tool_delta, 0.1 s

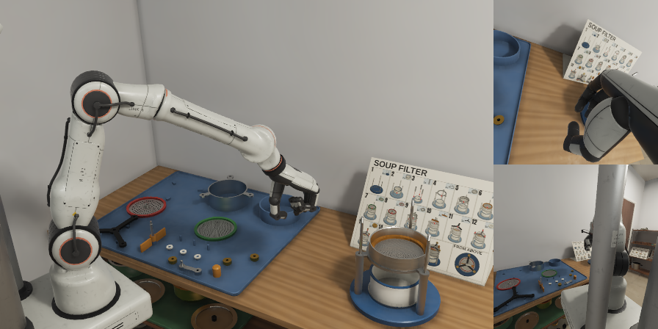R 91 811 1360, -7 100 -3, 86 8 50, 11, tips 24 44 155, 25 90 156, 9 62 105, -14 57 94, -31 56 85. Base. Camera 1036, -2 42 91, 100 4 0

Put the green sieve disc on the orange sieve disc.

R557484521498500503499t500500500i500500500m500500500r500500500l501500499 B500500500
